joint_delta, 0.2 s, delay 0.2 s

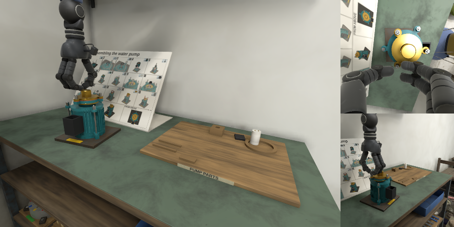R joints 95 20 -116 103 -65 -1 -2, 703 -21 178, 0 0 -100, -99 11 0, 14, tips 0 -19 158, 15 17 160, -15 17 160. Torso joints 904. Base. Camera 141 -498 303, 93 20 -30, 22 -97 4

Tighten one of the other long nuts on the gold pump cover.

R492541547521451494900501t500500500i500500500m500500500 T495 B500500500
